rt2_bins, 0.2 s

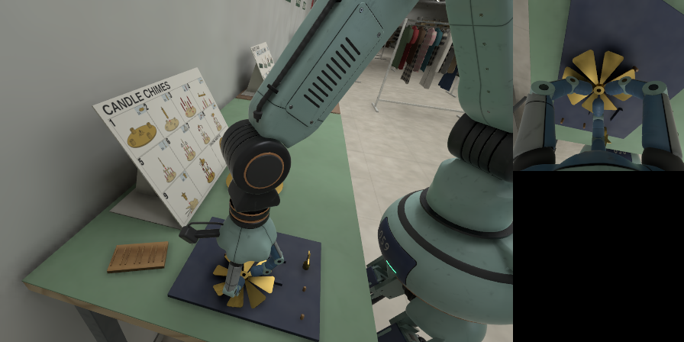R 428 127 22, 0 0 -100, -37 -93 0, 22, tips 0 -19 132, 16 10 133, -17 9 132. Base. Camera 440 390 423, -5 -84 -55, -100 1 8

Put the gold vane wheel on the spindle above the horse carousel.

0 128 128 126 128 128 128 216 128 128 128 128 128 128 128 128 128 128 128 128
